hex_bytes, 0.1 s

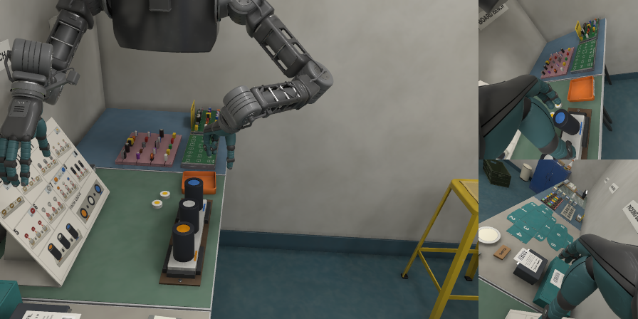R -403 463 774, 0 100 0, -3 0 -100, 96, tips 15 -12 123, 21 106 124, 4 106 125, -13 107 122. L -24 577 1051, 0 100 0, 59 0 -81, 73, tips 15 -2 125, 23 -91 126, 6 -91 125, -10 -40 66. Base. Camera 1626, 2 48 87, 100 -5 0

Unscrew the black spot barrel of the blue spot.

80080080080080080000080080080080080080080080080080080080078C7768597FE7FDA263B7800800800800800800800800800800800800800800800
